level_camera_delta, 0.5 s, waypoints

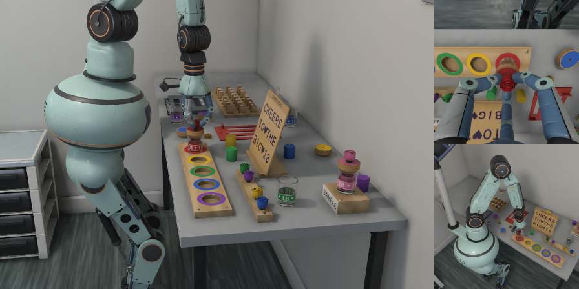R -62 487 1411, 1 100 0, 36 0 93, 20, tips 0 -17 145, 16 10 145, -16 9 146. Base. Camera 594, 0 37 93, 100 -1 0

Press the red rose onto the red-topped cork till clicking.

R500511501500500500485t500523486i471483480m531481477 B500500500
